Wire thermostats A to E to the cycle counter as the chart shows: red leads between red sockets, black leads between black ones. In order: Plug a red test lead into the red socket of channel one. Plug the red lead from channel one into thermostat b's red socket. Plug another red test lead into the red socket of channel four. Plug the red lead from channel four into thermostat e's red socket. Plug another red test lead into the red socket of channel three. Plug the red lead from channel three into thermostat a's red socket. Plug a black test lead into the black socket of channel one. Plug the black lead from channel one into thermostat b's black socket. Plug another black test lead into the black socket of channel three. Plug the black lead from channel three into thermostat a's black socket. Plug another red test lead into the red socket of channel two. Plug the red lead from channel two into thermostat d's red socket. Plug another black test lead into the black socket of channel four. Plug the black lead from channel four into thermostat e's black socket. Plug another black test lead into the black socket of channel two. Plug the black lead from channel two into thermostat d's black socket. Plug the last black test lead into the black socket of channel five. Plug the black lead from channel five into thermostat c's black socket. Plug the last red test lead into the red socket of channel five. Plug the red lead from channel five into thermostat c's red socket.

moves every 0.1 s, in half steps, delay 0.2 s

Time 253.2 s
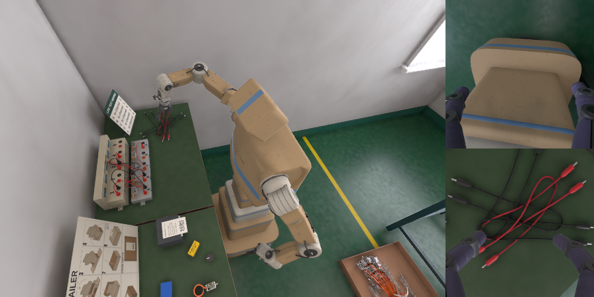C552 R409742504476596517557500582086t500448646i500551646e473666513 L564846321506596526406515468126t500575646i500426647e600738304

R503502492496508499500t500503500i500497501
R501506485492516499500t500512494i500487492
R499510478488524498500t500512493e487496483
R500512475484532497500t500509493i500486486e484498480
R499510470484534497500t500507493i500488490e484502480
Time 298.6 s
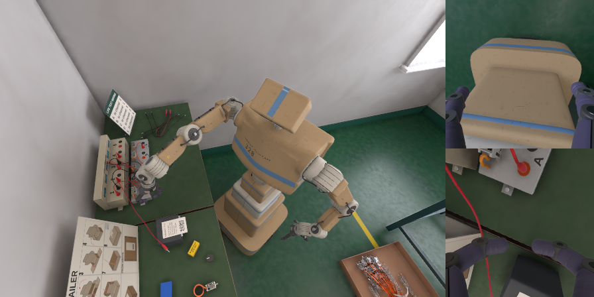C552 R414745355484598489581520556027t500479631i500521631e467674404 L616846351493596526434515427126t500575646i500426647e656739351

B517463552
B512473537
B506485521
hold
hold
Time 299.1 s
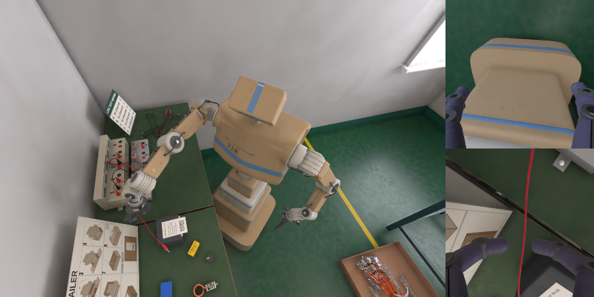C552 R407745335486598487569520569027t500479631i500521631e450674391 L606845369488596524449515415126t500575646i500426647e645738379

hold
hold
hold
hold
R503498505
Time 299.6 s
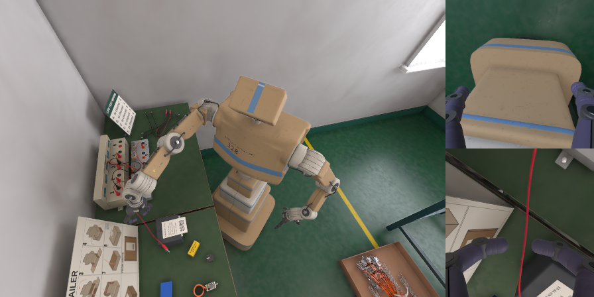C552 R408745334485598487569520570027t500479631i500521631e449674391 L607846369488596524449515415126t500575646i500426647e644738380

hold
hold
R501502504
R501524504
R500550506
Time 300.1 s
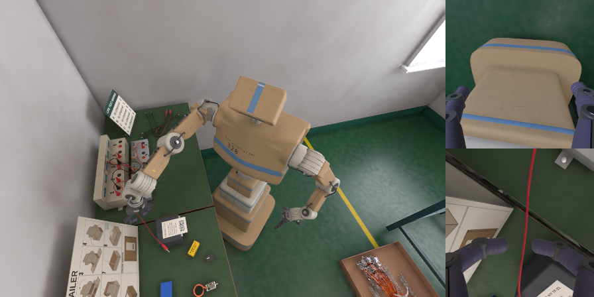C552 R408745334485598487569520570027t500479631i500521631e449674391 L607846369488596524449515415126t500575646i500426647e644738380

R500562506
R499560504
R499548504
R501532504
R501516504
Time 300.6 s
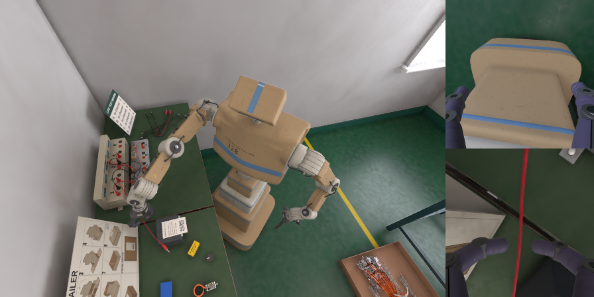C552 R408759335486598487569519570027t500479631i500521631e448681391 L607846369488596524449515415126t500575646i500426647e644738380

hold
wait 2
Rt500506500i500495500
hold
Ri500495500
Rt500503500i500495500
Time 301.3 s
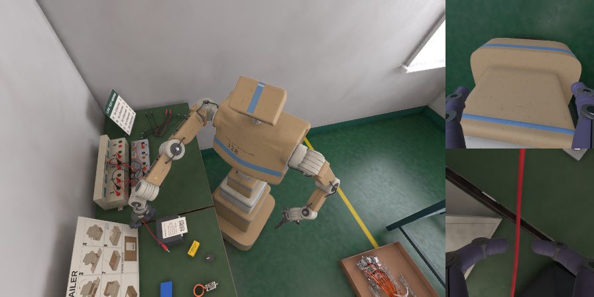C552 R408763334485598487569520570025t500480631i500521631e448684390 L607846369488596524449515415126t500575646i500426647e644738380

Ri500495500
Rt500503500i500495500
Rt500503499i500495499
Rt500504499i500495499
Rt500504500i500495500
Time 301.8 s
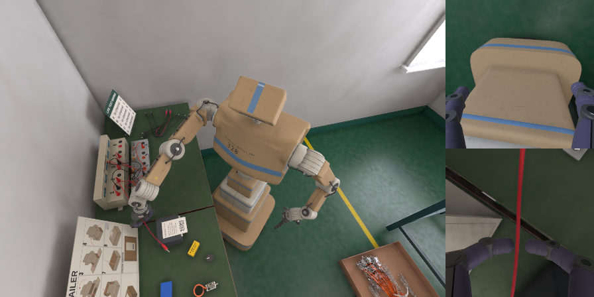C552 R408763334485598487569520570011t500486631i500513631e448684390 L607846369488596524449515415126t500575646i500426647e644738380

Rt500504500i500495500
Rt500504500i500495500
Rt500504500
Rt500500499i500499499
Rt500502499i500496498
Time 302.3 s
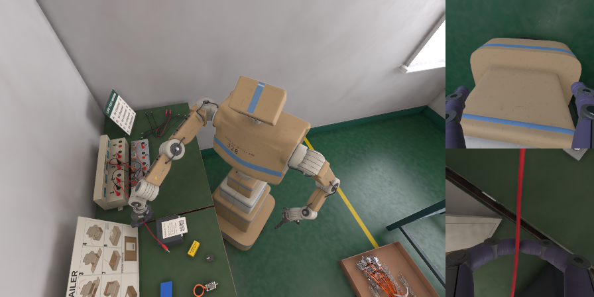C552 R408763334485598487569520570000t500492630i500506631e448684390 L607846369488596524449515415126t500575646i500426647e644738380

Rt500502498
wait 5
R503488503
R506470502t500501499
R508448503500498500500i500497498
R509430505t500504497i500493496e502460501
R512422508500496500500t500510493i500485489
R515418511503494499500t500515489i500478482e492438510
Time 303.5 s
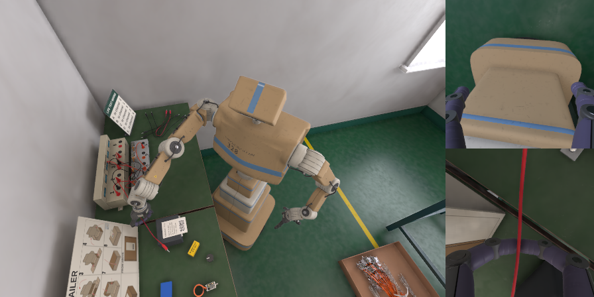C552 R408757334485598486569520570000t500492630i500505631e448680391 L607846369488596524449515415126t500575646i500426647e644738380

R516420520503492499500i500478483e482434522
R517422527503490499500e480432529
R519424532503488499500e480432534
R523428539504486499500e482438536
R524434544504482499500e481438544
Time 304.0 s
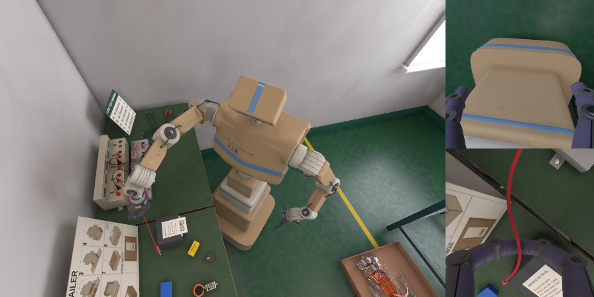C552 R412736336486598486564519574000t500494629i500504629e445664395 L607846369488596524449515415126t500575646i500426647e645738380

R525438551504480499500e486430550
R529446558507480498500e489438553
R534454562507480498500e491446554
R536460564507478498500e489452558
R536470569507476498500e487462557
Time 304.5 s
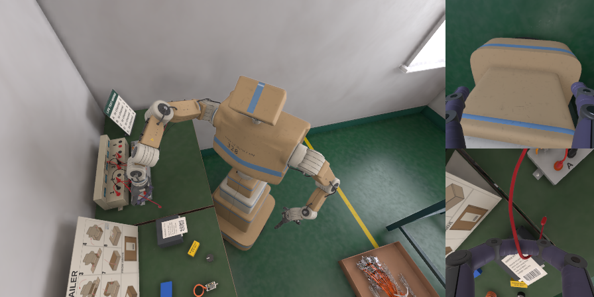C552 R418719348488599488551516584000t500494629i500504629e439645409 L607846369488596524449515415126t500575646i500426647e644738380

R528480556505480497500
R514490528
hold
hold
hold
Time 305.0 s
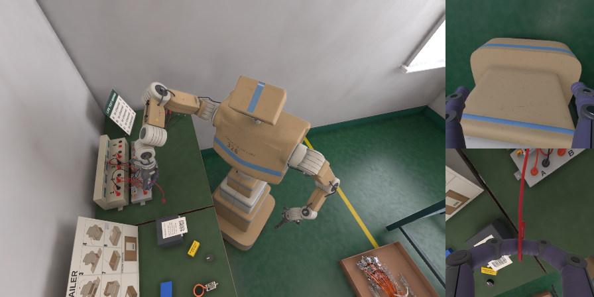C552 R426712362490599490536513592000t500494629i500504629e436636423 L607846369488596524449515415126t500575646i500426647e644739380

hold
hold
R502498501
hold
hold
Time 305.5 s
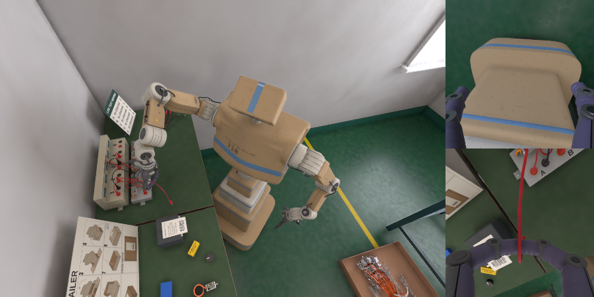C552 R426712362491599491536512592000t500494629i500504629e436637422 L607846369488596524449515415126t500575646i500426647e644738380

hold
hold
hold
hold
hold
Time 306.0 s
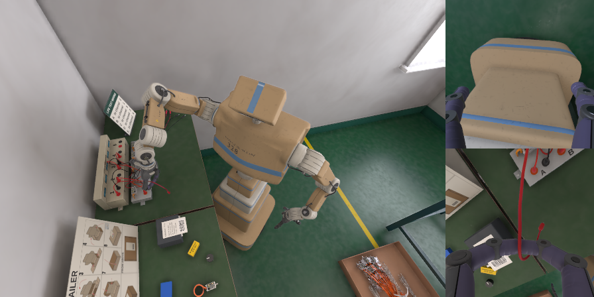C552 R426712361491599491536512592000t500494629i500504629e436637422 L607846369488596524449515415126t500575646i500426647e644738380

hold
hold
hold
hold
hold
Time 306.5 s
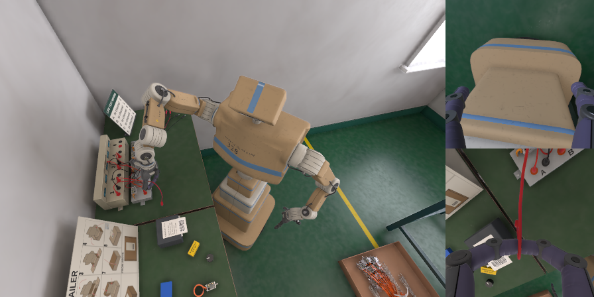C552 R426712361491599491536512592000t500494629i500504629e436637422 L607846369488596524449515415126t500575646i500426647e644738380

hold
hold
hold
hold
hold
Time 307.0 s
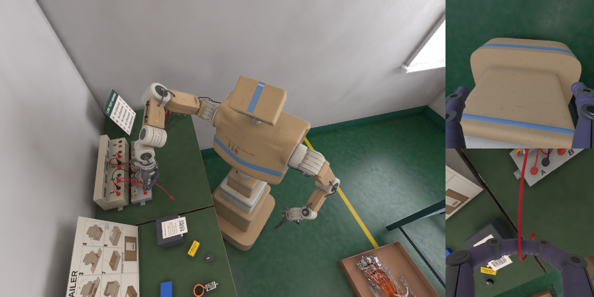C552 R426712361491599491536512592000t500494629i500504629e436637422 L607846369488596524449515415126t500575646i500426647e644738380

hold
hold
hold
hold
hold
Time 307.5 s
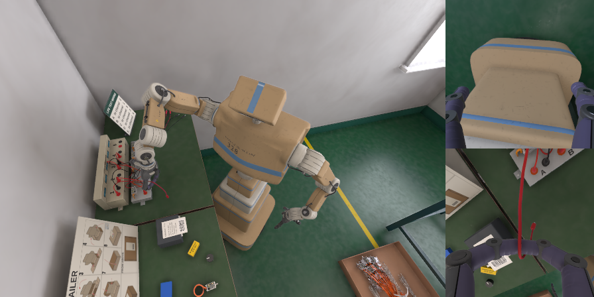C552 R426712361491599491536512592000t500494629i500504629e436637422 L607846369488596524449515415126t500575646i500426647e644738380

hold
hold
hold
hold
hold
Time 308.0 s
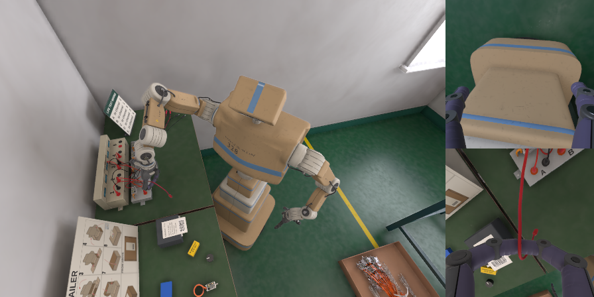C552 R426712361491599491536512592000t500494629i500504629e436637422 L607846369488596524449515415126t500575646i500426647e644738380

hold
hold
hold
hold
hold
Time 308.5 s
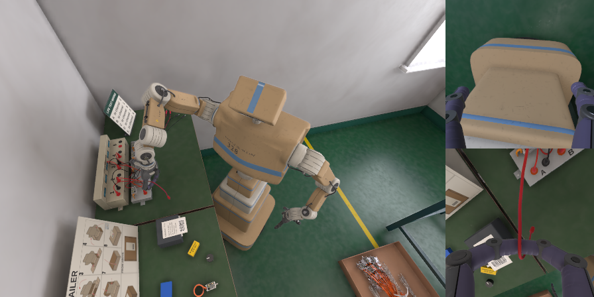C552 R426712361491599491536512592000t500494629i500504629e436637422 L607846369488596524449515415126t500575646i500426647e644738380

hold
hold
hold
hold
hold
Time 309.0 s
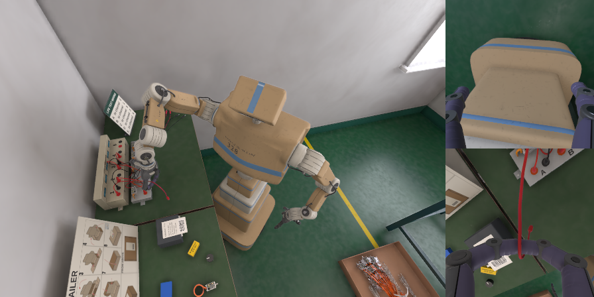C552 R426712361491599491536512592000t500494629i500504629e436637422 L607846369488596524449515415126t500575646i500426647e644738380

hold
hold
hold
B499503496
B495512484
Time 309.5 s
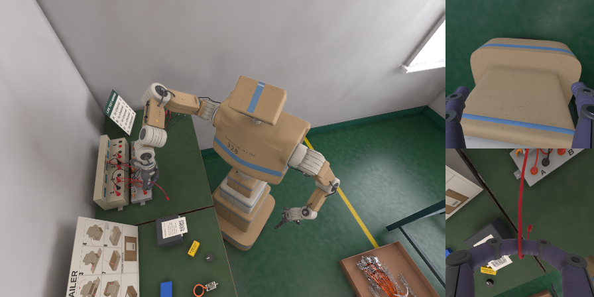C552 R426712361491599491536512592000t500494629i500504629e436637422 L607846369488596524449515415126t500575646i500426647e644738380

B491524467
B487535452
R509494499 B485543442
B484545440
B484545440
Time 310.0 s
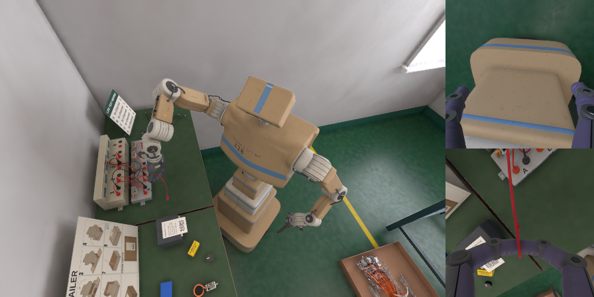C552 R432712372490599492547512588000t500494629i500504629e447636430 L613846360491596525440515421126t500575646i500426647e650738368

B486539448
B490529462
B493518476
hold
hold
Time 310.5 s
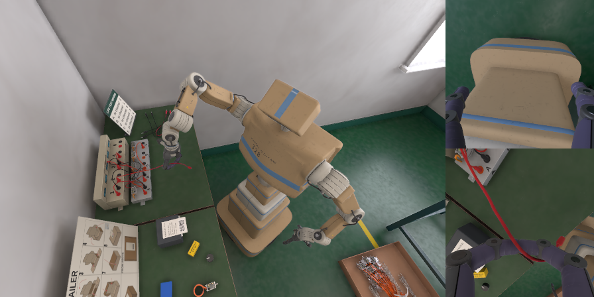C552 R446712386488599494562512578000t500494629i500504629e472637441 L621846341496596527426515434126t500575646i500426647e659739341

hold
hold
hold
hold
hold
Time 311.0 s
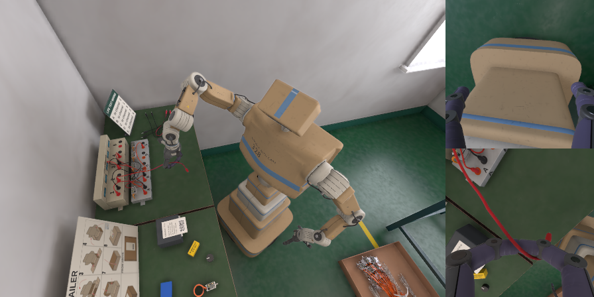C552 R446712387489599494562512577000t500494629i500504629e474637442 L621846341496596526426515434126t500575646i500426647e660739340

hold
hold
R501498504500498500500
R499498515500492500500
R498498527502482501500
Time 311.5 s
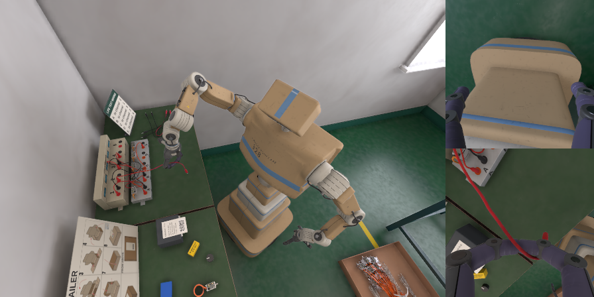C552 R446712387489599494562512577000t500494629i500504629e474637442 L621846341496596526426515434126t500575646i500426647e660738340

R495498540504472499500
R494500551504466499500
R494500555504464499500
R494502557506462500500
R493504559507462498500
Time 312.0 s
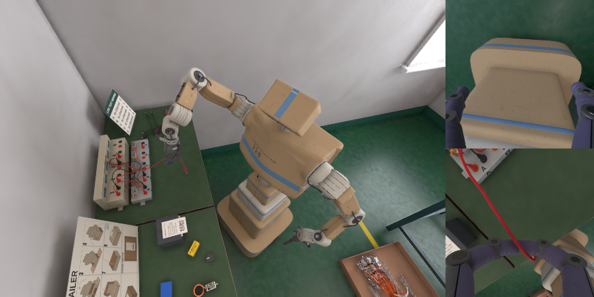C552 R445713396490599494543509590000t500494629i500504629e473636449 L621846341496596526426515434126t500575646i500426647e660738340

R494506557505464497500
R496508558504462499500
R496510558504462499500
R494512557505464497500
R493516559505464497500
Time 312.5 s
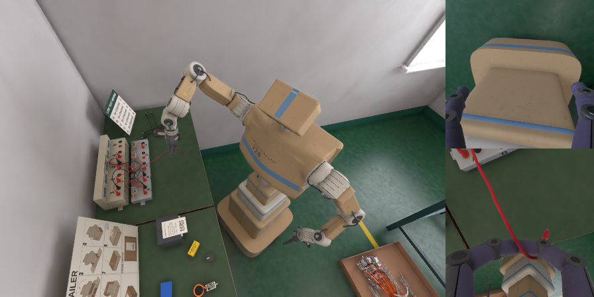C552 R443715412493600496509505600000t500494629i500504629e472636462 L621846341496596526426515434126t500575646i500426647e660739340

R493522559504462499500
R494530557503462499500
R491540554503462497500
R489550551505464497500
R486560544503468497500e480542521
